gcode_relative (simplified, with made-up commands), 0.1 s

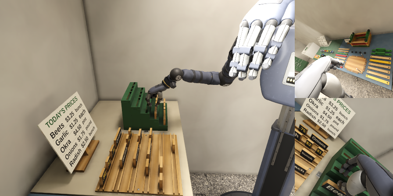R 222 -623 155, 7 -11 -99, 66 -74 13, 19, tips 14 30 124, 24 64 125, 6 63 125, -10 40 58, -21 40 53. L 504 -68 536, 0 0 -100, -100 0 0, 96, tips 15 12 123, 21 -106 124, 4 -106 125, -13 -107 122, -28 -104 102. Base. Camera 900 52 633, -62 -67 -41, -72 69 -3

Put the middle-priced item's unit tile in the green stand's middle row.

T1 G91 G1 X19.9 Y5.6 Z0.3 A0.4 B0.3 C0.0 S22.1
